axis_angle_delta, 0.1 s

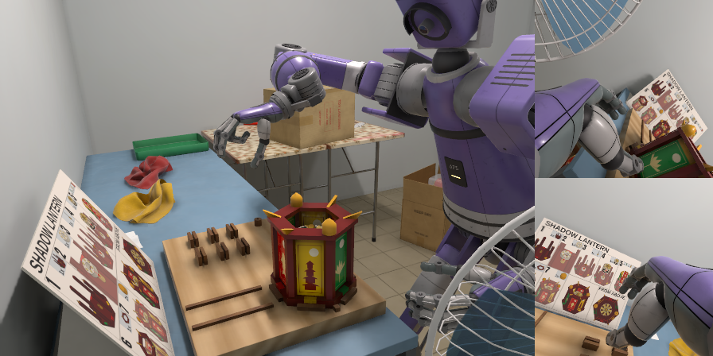R 521 -134 262, 43 12 -90, 90 -15 41, 59, tips 15 10 125, 24 84 125, 6 84 125, -10 40 66. L 340 229 113, 56 -82 -7, -81 -57 11, 70, tips 15 -4 124, 21 -89 126, 4 -89 125, -12 -90 122. Base. Camera 751 644 486, -33 -89 -32, -93 37 -5

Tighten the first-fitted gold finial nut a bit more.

done
